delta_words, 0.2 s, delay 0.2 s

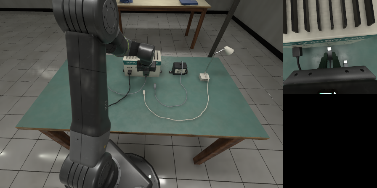R 31 534 630, 2 93 37, 100 0 -5, 15. Camera 1421, 0 76 65, 100 0 0

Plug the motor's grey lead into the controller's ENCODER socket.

R away 4 close 15
